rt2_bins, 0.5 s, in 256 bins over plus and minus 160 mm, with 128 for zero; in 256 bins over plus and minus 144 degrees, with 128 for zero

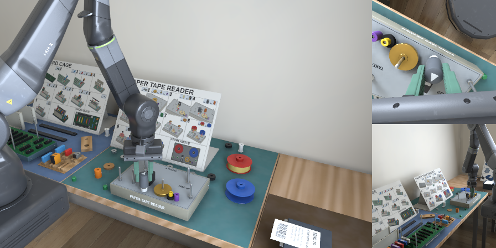R 367 -228 837, 0 0 -100, -55 84 0, 28. Base. Camera -280 -650 1389, 82 37 -43, 42 -91 4

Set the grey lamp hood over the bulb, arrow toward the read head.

0 128 128 119 128 128 128 255 128 128 128
